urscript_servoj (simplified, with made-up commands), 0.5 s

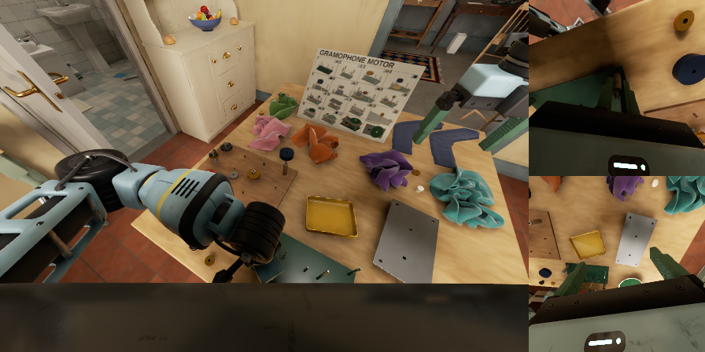R joints 125 65 -77 107 102 -111 55, 440 -362 309, -1 -1 -100, -17 -99 1, 110. L joints 98 14 -96 127 -108 92 54, 277 13 57, 0 1 -100, 86 50 0, 15. Torso joints 430. Base. Head 0 52. Camera 177 0 532, 62 0 -79, 0 -100 0
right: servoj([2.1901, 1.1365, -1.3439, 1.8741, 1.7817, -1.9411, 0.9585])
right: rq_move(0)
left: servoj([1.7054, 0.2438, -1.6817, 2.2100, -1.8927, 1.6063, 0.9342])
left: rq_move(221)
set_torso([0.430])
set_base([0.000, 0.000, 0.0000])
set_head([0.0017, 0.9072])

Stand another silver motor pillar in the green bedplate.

left: servoj([1.7029, 0.2468, -1.6792, 2.2059, -1.8871, 1.6030, 0.9271])
left: rq_move(191)
set_base([0.000, 0.000, -0.0003])
